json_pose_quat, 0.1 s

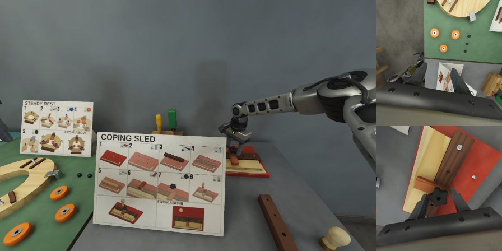R 525 -382 82, 0 0 -100, 96 27 0, 55. L 449 320 324, 0 0 -100, 87 -50 0, 58. Base. Head -17 29. Camera 127 -27 485, 84 -26 -48, -30 -96 0
{"right": {"position": [0.525, -0.382, 0.082], "rotation": [0.001, -0.603, -0.797, 0.001], "gripper": 0.055}, "left": {"position": [0.449, 0.320, 0.324], "rotation": [0.002, -0.865, -0.502, 0.000], "gripper": 0.058}, "base": [0.000, 0.000, 0.000], "head": [-0.300, 0.504]}

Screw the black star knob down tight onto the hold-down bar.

{"right": {"rotation": [0.001, -0.400, -0.916, 0.002]}, "head": [-0.298, 0.504]}
